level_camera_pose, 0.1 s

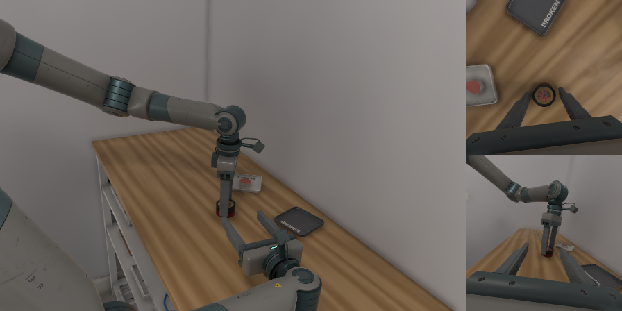R 50 516 763, -38 3 92, 92 0 38, 82. L 6 583 941, 0 100 0, -10 0 -99, 76. Base. Camera 1433, 2 41 91, 100 -5 0
R513629441462503592592500538082 L502646485500600500490500401076 B500500500

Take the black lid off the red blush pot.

L502646485500600500490500401036
